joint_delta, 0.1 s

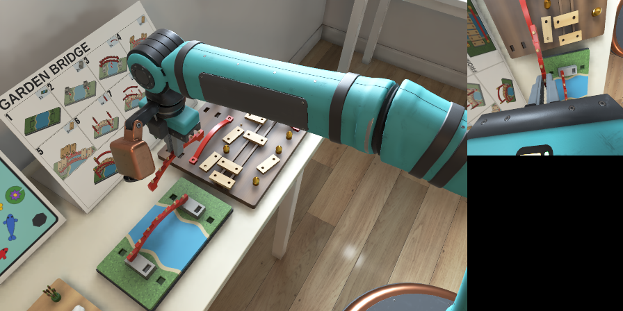R joints 12 8 92 0 79 -89, 732 -137 142, 1 0 -100, -97 22 -1, 7. Camera 427 311 786, 22 -58 -79, -93 -35 -1

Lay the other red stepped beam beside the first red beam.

R448469541504493555493
